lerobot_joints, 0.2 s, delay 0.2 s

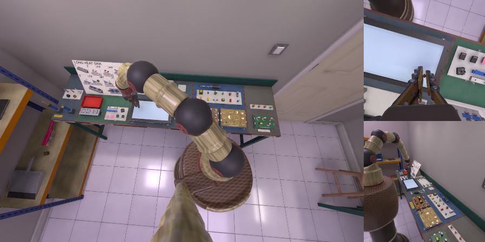R joints -33 51 29 61 0 39 -145, 619 382 81, 0 -1 -100, 3 100 -1, 7. Torso joints 423. Base. Camera 34 183 1053, 34 -10 -93, -27 -96 1
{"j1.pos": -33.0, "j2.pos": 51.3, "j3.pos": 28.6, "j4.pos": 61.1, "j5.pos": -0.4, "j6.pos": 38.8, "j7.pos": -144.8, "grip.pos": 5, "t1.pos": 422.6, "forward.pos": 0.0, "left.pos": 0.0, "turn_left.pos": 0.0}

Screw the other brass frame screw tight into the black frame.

{"j1.pos": -36.5, "j2.pos": 57.8, "j3.pos": 25.6, "j4.pos": 54.6, "j5.pos": 0.1, "j6.pos": 41.5, "j7.pos": -156.2, "grip.pos": 0, "t1.pos": 422.6, "forward.pos": 0.0, "left.pos": 0.0, "turn_left.pos": 0.0}
